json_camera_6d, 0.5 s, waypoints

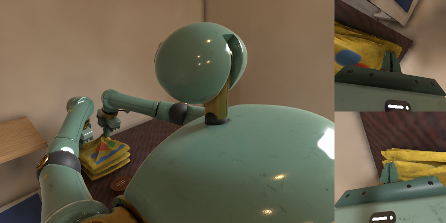R -288 107 902, -29 76 58, 73 57 -39, 2. L -377 149 805, -30 79 53, -79 -52 33, 3. Base. Camera 487, -6 -94 -35
{"right": {"position": [-0.288, 0.107, 0.902], "rotation": [0.624, -0.307, 0.719, 0.725, 0.570, -0.386], "gripper": 0.002}, "left": {"position": [-0.377, 0.149, 0.805], "rotation": [-0.533, 0.322, -0.782, -0.790, -0.519, 0.325], "gripper": 0.003}, "base": [0.000, 0.000, 0.000]}

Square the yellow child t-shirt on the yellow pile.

{"right": {"position": [-0.295, 0.102, 0.911], "rotation": [0.623, -0.313, 0.716, 0.711, 0.608, -0.353], "gripper": 0.003}, "left": {"position": [-0.386, 0.144, 0.812], "rotation": [-0.523, 0.327, -0.787, -0.775, -0.567, 0.280], "gripper": 0.004}, "base": [0.000, 0.000, 0.000]}
